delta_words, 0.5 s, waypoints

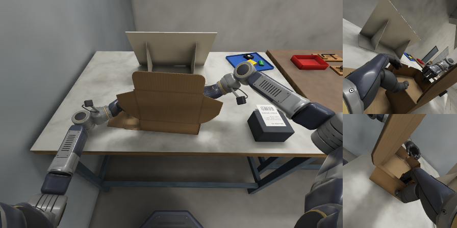R 119 498 436, -16 99 1, -99 -16 1, 4, tips 16 37 123, 23 57 124, 6 55 123, -10 44 58, -22 41 53. L -126 469 449, 98 17 -7, -10 17 -98, 48, tips 20 -18 124, 24 -80 125, 8 -81 125, -10 -41 65, -22 -40 58. Base. Head 0 50. Camera 1327, 0 77 64, 100 0 0

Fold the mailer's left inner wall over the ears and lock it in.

R right 2 down 1 near 1 tipnear 1 tipleft 5 close 4t503535482i498488496m499487495r500499499l501500498 L right 6 down 6 near 1 tipaway 0 open 4t494504500i500500500m498501500r500500500l500500499
